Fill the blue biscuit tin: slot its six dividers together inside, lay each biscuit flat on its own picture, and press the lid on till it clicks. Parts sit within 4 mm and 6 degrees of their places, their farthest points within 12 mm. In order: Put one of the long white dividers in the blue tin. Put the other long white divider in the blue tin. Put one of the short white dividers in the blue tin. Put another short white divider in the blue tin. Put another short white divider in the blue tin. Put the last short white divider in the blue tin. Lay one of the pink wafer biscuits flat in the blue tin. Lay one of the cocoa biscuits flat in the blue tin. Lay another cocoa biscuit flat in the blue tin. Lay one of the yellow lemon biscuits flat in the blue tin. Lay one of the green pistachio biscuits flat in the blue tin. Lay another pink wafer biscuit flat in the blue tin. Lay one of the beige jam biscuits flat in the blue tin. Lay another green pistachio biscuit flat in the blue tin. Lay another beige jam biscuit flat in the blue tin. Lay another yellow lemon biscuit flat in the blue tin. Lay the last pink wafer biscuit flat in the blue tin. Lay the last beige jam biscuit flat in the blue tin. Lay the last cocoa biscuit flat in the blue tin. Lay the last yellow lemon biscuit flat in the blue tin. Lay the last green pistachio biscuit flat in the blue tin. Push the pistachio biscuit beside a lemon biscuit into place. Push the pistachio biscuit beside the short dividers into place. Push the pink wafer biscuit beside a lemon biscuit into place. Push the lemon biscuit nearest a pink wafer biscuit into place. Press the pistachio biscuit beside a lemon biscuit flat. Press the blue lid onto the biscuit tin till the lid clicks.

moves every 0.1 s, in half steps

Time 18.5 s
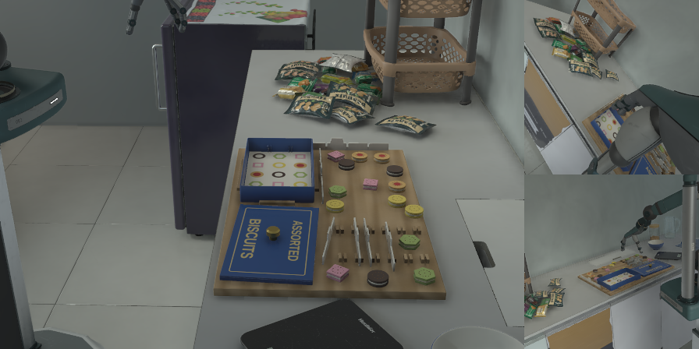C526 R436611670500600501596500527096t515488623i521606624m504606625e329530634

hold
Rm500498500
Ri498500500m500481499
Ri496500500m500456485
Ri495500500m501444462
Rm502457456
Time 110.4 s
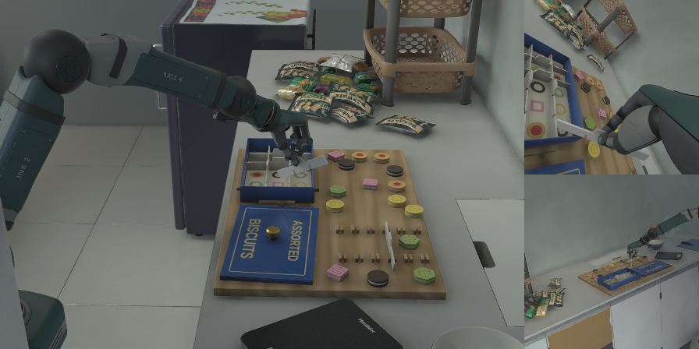C526 R514661600526596508567476570000t515538624i517551626m506545565e420585522

R449496559485468483500
R449496559485468483500
R449496559485468483500
R447494559486468482500
R448494557486468482500
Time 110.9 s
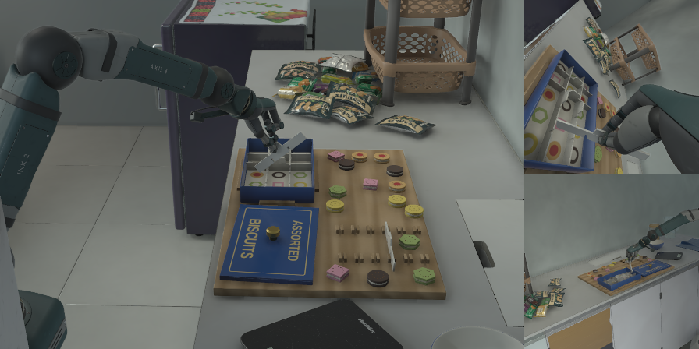C526 R502660615540592504540479589000t515538624i517551626m506545565e416585526

R448496557486468482500
R449498557486468482500
R449496557488470480500
R452494552490472481500
R460496542491476486500
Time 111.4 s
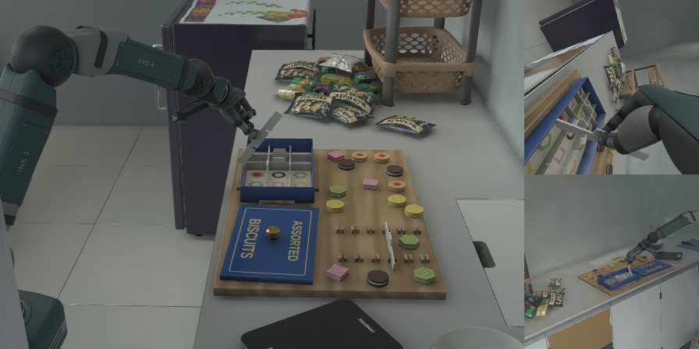C526 R491658628552585506513485598000t515538624i517551626m506545565e413586530

R471498530493484491500
R485500516498492495500
R493500506
hold
hold
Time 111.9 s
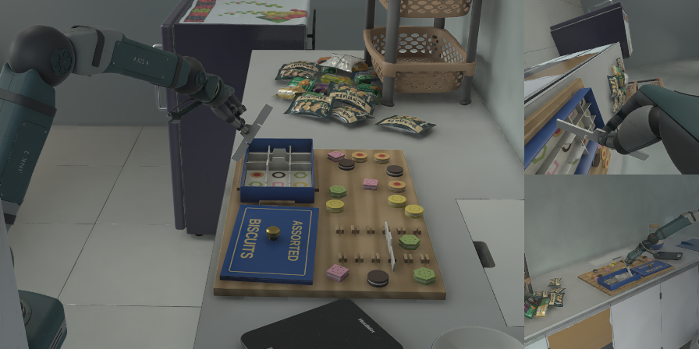C526 R487658633557582509502488599000t515538624i517551626m506545565e412586531

R502520501503500499500
R507536498506500496500
R524536499506500491500
R544524498503500488500
R551522496501500487500
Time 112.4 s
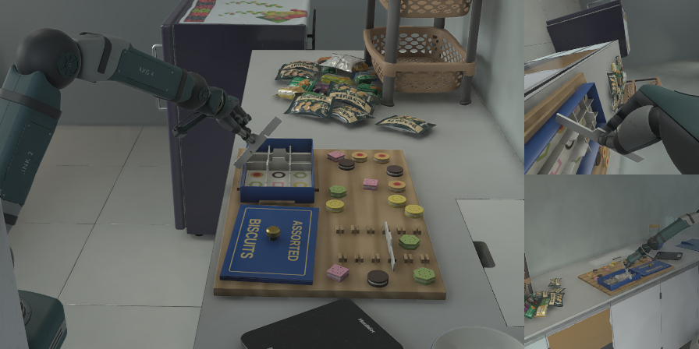C526 R490664633560579511502485599000t515538624i517551626m506545565e414588534

R551530496498500488500
R544536498500500489500
R539540498500500489500
R531542497499500491500
R524536499
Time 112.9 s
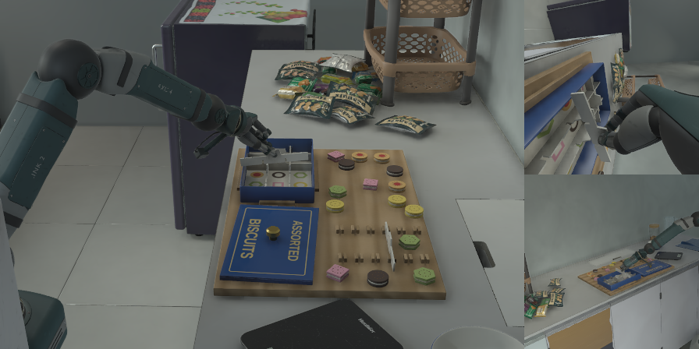C526 R502672632568573510500486599000t515538624i517551626m506545565e421594538

R513520499500500496500
R504506500501500498500
hold
hold
R502502501
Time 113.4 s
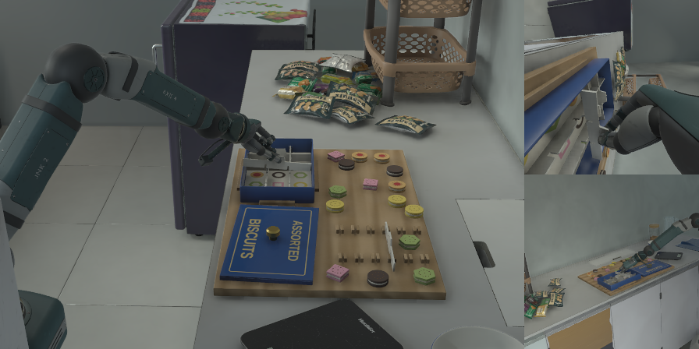C526 R504676632569571510500486599000t515538624i517551626m506545565e422595539

R503502499501502503500
R503500499503504503500
R504500500503504503500
R504500500503502503500
R504502500501502503500
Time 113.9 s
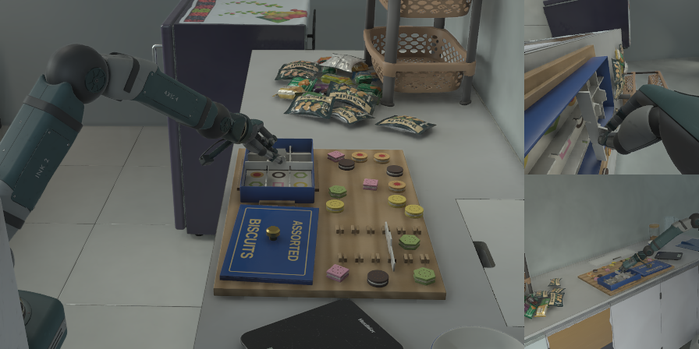C526 R505676632568573510503484599000t515538624i517551626m506545565e423596539

R503502499501502503500
R503502499502504505500
R500502500
R496502500
hold
